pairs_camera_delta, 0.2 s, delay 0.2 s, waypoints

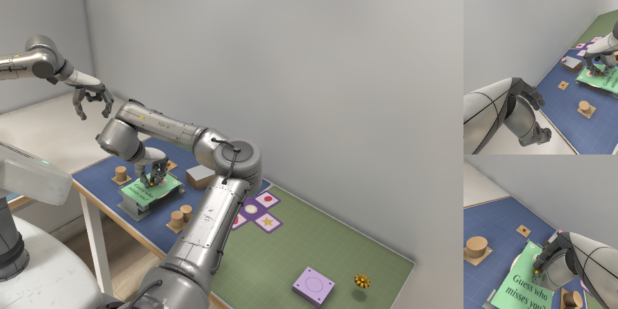R -239 80 1129, -8 82 57, 65 -39 65, 9, tips 16 36 135, 26 61 136, 7 61 135, -12 47 60. L -425 -124 1172, -7 82 57, -87 23 -44, 47, tips 13 -19 134, 26 -82 135, 7 -82 135, -11 -44 71. Base. Camera 1614, 7 -82 -57

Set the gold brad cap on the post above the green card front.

R: position x=+0 y=+0 z=-1 rotation rx=+0.1 ry=+0.2 rz=-0.1 grip=+3 thumb thumb_x=+0 thumb_y=-2 thumb_z=+0 index index_x=+0 index_y=+2 index_z=+0 middle middle_x=+0 middle_y=+2 middle_z=+0 ring ring_x=+0 ring_y=-1 ring_z=+0 | L: grip=+1 thumb thumb_x=+0 thumb_y=+0 thumb_z=+0 index index_x=+0 index_y=+0 index_z=+0 middle middle_x=+0 middle_y=-1 middle_z=-1 ring ring_x=+0 ring_y=+0 ring_z=+0 | base forward=+1 left=+0 turn_left=+0.0
